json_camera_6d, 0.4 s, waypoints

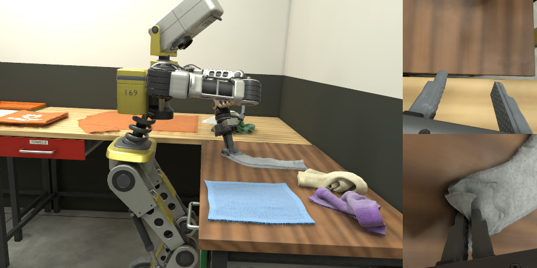R 121 67 1359, 20 97 -17, 50 -25 -83, 7. L 165 -85 1586, -12 96 -25, -98 -8 17, 55. Base. Camera 1184, 5 -97 -22
{"right": {"position": [0.121, 0.067, 1.359], "rotation": [0.843, -0.082, 0.532, 0.500, -0.247, -0.830], "gripper": 0.007}, "left": {"position": [0.165, -0.085, 1.586], "rotation": [-0.145, -0.270, -0.952, -0.982, -0.082, 0.172], "gripper": 0.055}, "base": [0.000, 0.000, 0.000]}

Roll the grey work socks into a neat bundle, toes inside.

{"right": {"position": [0.125, 0.051, 1.351], "rotation": [0.843, -0.080, 0.532, 0.526, -0.082, -0.846], "gripper": 0.005}, "left": {"position": [0.165, -0.085, 1.586], "rotation": [-0.145, -0.270, -0.952, -0.982, -0.082, 0.172], "gripper": 0.055}, "base": [0.000, 0.000, 0.000]}
